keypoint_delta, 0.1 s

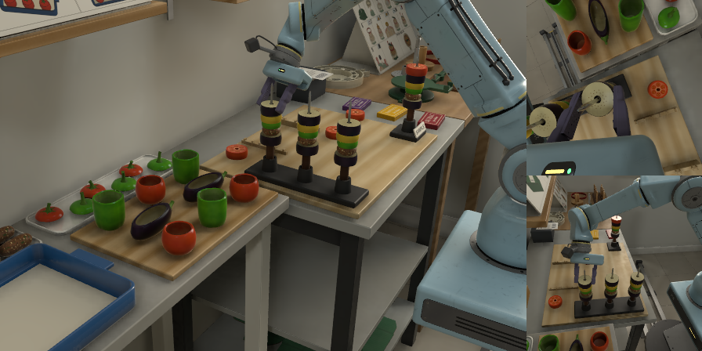R 11 455 1272, -43 79 -44, -72 0 70, 44. Camera 636, 1 45 90, 100 -2 0

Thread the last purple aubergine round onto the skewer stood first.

R499501501511500489490500510
